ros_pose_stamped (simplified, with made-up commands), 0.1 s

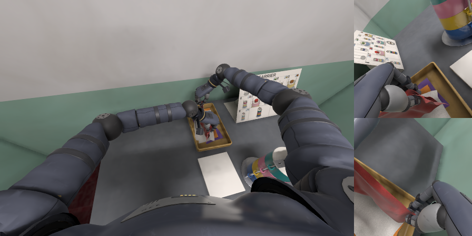R 601 -241 132, 0 -13 -99, -1 99 -13, 0, tips 14 39 125, 20 53 126, 4 50 126, -12 47 122, -27 49 110. L 415 -238 124, 0 -12 -99, 0 99 -12, 0, tips 14 -40 126, 22 -53 126, 3 -51 127, -13 -47 122, -28 -49 109. Base. Head -9 54. Camera 122 -11 684, 58 -9 -81, -15 -99 0
right_pose: {position: {x: 0.6006, y: -0.2411, z: 0.1321}, orientation: {x: -0.004, y: 0.998, z: -0.063, w: 0.001}}
right_gripper: {position: 0.0000}
right_thumb: {thumb_x: 0.0143, thumb_y: 0.0390, thumb_z: 0.1249}
right_index: {index_x: 0.0200, index_y: 0.0528, index_z: 0.1260}
right_middle: {middle_x: 0.0043, middle_y: 0.0504, middle_z: 0.1256}
right_ring: {ring_x: -0.0125, ring_y: 0.0469, ring_z: 0.1220}
right_little: {little_x: -0.0273, little_y: 0.0492, little_z: 0.1096}
left_pose: {position: {x: 0.4154, y: -0.2376, z: 0.1237}, orientation: {x: 0.002, y: -0.998, z: 0.062, w: 0.002}}
left_gripper: {position: 0.0000}
left_thumb: {thumb_x: 0.0140, thumb_y: -0.0399, thumb_z: 0.1257}
left_index: {index_x: 0.0221, index_y: -0.0526, index_z: 0.1262}
left_middle: {middle_x: 0.0031, middle_y: -0.0507, middle_z: 0.1267}
left_ring: {ring_x: -0.0127, ring_y: -0.0471, ring_z: 0.1219}
left_little: {little_x: -0.0279, little_y: -0.0493, little_z: 0.1088}
base: {forward: 0.0000, left: 0.0000, turn_left: 0.000}
head: {pan: -0.150, tilt: 0.950}

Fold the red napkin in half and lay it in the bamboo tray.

right_pose: {position: {x: 0.6005, y: -0.2413, z: 0.1322}, orientation: {x: -0.004, y: 0.998, z: -0.063, w: 0.001}}
right_thumb: {thumb_x: 0.0171, thumb_y: 0.0594, thumb_z: 0.1170}
right_index: {index_x: 0.0196, index_y: 0.0410, index_z: 0.1216}
right_middle: {middle_x: 0.0047, middle_y: 0.0444, middle_z: 0.1230}
right_ring: {ring_x: -0.0125, ring_y: 0.0468, ring_z: 0.1220}
right_little: {little_x: -0.0272, little_y: 0.0492, little_z: 0.1096}
left_pose: {position: {x: 0.4152, y: -0.2376, z: 0.1237}, orientation: {x: 0.002, y: -0.998, z: 0.062, w: 0.002}}
left_thumb: {thumb_x: 0.0166, thumb_y: -0.0629, thumb_z: 0.1171}
left_index: {index_x: 0.0202, index_y: -0.0401, index_z: 0.1212}
left_middle: {middle_x: 0.0041, middle_y: -0.0440, middle_z: 0.1234}
left_ring: {ring_x: -0.0126, ring_y: -0.0474, ring_z: 0.1215}
left_little: {little_x: -0.0278, little_y: -0.0492, little_z: 0.1087}
head: {pan: -0.150, tilt: 0.947}
